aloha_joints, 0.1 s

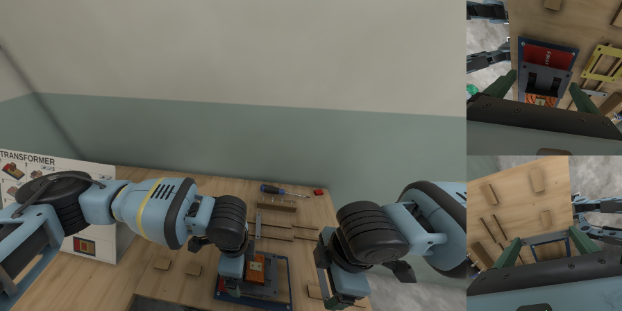R joints 120 54 -114 141 79 -76 6, 314 -214 100, 0 -1 -100, -99 16 0, 95. L joints 101 16 -96 115 75 -79 -2, 347 -16 70, -2 -13 -99, 98 -19 0, 106. Torso joints 439. Head 0 38. Camera 182 0 564, 79 0 -62, 0 -100 0
[1.755, 0.287, -1.672, 2.004, 1.314, -1.379, -0.027, 0.96, 2.097, 0.949, -1.982, 2.457, 1.378, -1.330, 0.110, 0.86, 0.439, 0.000, 0.665]

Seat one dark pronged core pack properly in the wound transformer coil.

[1.751, 0.288, -1.676, 2.005, 1.307, -1.376, -0.025, 0.96, 2.097, 0.949, -1.981, 2.458, 1.378, -1.330, 0.110, 0.78, 0.440, -0.001, 0.666]
